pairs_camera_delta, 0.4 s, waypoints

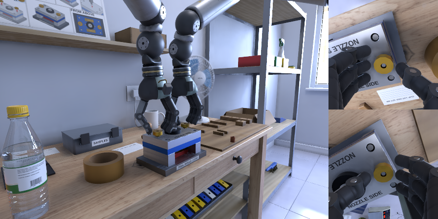R 70 36 647, 8 98 17, 93 -13 35, 34, tips 0 -27 145, 23 25 147, 0 25 147, -23 25 146. L -20 52 556, 8 98 18, -93 14 -34, 35, tips 0 27 145, 23 -25 146, 0 -25 146, -23 -25 146. Base. Camera 1017, -2 -99 -15

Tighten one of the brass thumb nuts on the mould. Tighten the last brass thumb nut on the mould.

R: position x=+0 y=+8 z=+0 rotation rx=-0.7 ry=-32.4 rz=-5.1 grip=-11 thumb thumb_x=+0 thumb_y=+5 thumb_z=+0 index index_x=+0 index_y=-9 index_z=+0 middle middle_x=+0 middle_y=-4 middle_z=+0 ring ring_x=+0 ring_y=-9 ring_z=+0 | L: position x=-1 y=+8 z=+0 rotation rx=-1.0 ry=-32.3 rz=-5.5 grip=-25 thumb thumb_x=+0 thumb_y=-13 thumb_z=-3 index index_x=+0 index_y=+8 index_z=-1 middle middle_x=+0 middle_y=+9 middle_z=-2 ring ring_x=+0 ring_y=+8 ring_z=-1 | base forward=-1 left=+0 turn_left=+0.0
